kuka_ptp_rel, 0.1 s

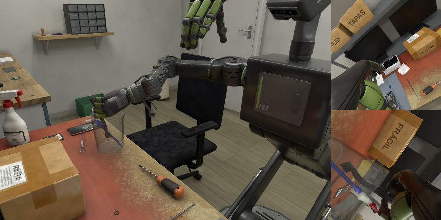R joints 77 74 -79 118 15 -69 -9, 543 -441 173, 47 -85 -23, 83 51 -21, 3, tips 18 34 106, 19 59 108, 6 45 63, -10 43 56, -22 42 51. L joints 142 8 -89 73 104 -97 66, 426 -29 446, 0 0 -100, -100 0 0, 96, tips 15 12 123, 21 -106 124, 4 -106 125, -13 -107 122, -28 -104 102. Torso joints 270. Camera 820 345 510, -56 -73 -39, -80 61 0

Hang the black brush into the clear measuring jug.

R: GRIP(0.1)
R: SET_thumb({thumb_x -0.1, thumb_y -7.1, thumb_z 8.6})
R: SET_index({index_x -1.6, index_y 10.4, index_z 11.0})
R: SET_middle({middle_x -0.5, middle_y -1.5, middle_z 11.0})
